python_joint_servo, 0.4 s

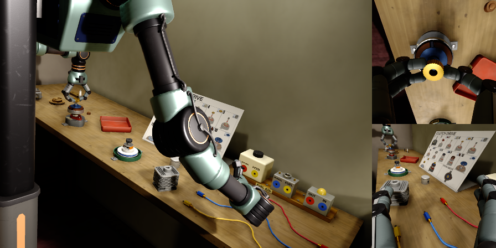R joints -4 32 51 -49 84 135, 406 -321 138, 49 87 -7, 87 -48 14, 126, tips 0 -75 146, 12 74 147, -12 74 147. L joints -2 43 85 43 -84 169, 403 499 110, 0 1 -100, 99 -13 0, 20, tips 0 20 129, 12 -18 130, -12 -18 131. Torso joints 945. Base. Camera -410 -789 599, 75 57 -33, 65 -75 17
right.servo_j([-0.073, 0.556, 0.882, -0.863, 1.462, 2.363])
right.gripper.move(0.126)
right.move_thumb(0.000, -0.075, 0.146)
right.move_index(0.012, 0.074, 0.147)
right.move_middle(-0.012, 0.074, 0.147)
left.servo_j([-0.035, 0.752, 1.476, 0.750, -1.467, 2.945])
left.gripper.move(0.020)
left.move_thumb(0.000, 0.020, 0.129)
left.move_index(0.012, -0.018, 0.130)
left.move_middle(-0.012, -0.018, 0.131)
torso.move(0.945)
base.move(0.000, 0.000, 0.000)

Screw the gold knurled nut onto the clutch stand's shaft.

left.servo_j([-0.029, 0.735, 1.454, 0.734, -1.455, 2.931])
left.gripper.move(0.006)
left.move_thumb(0.000, 0.010, 0.125)
left.move_index(0.012, -0.007, 0.124)
left.move_middle(-0.012, -0.006, 0.124)
